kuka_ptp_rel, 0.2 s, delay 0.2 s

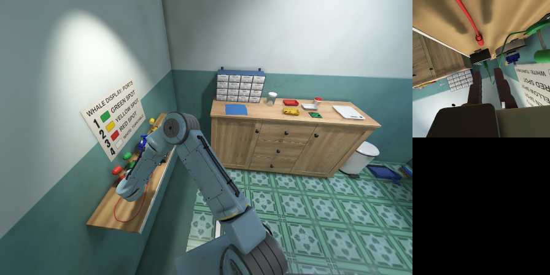R joints -10 57 43 112 -140 92 -53, 570 254 75, 77 -29 -58, 44 88 15, 21. Torso joints 515. Base. Head -21 40. Camera 19 153 712, 71 -28 -64, -37 -93 0

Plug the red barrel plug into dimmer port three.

PTP_REL {A1 -1.26, A2 1.15, A3 -0.95, A4 -1.17, A5 0.74, A6 0.36, A7 -1.12}
